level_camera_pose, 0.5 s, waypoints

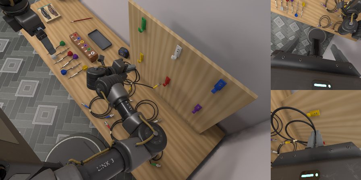R -10 668 448, 67 48 56, 36 -88 31, 5. L -308 426 392, 0 100 0, 73 0 -68, 110. Base. Camera 941, 0 90 44, 100 -1 0
R497667362567548556536412531005 L423606348500600500573500432110 B500500500

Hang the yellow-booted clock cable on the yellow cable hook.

R494674377566547558535412531005
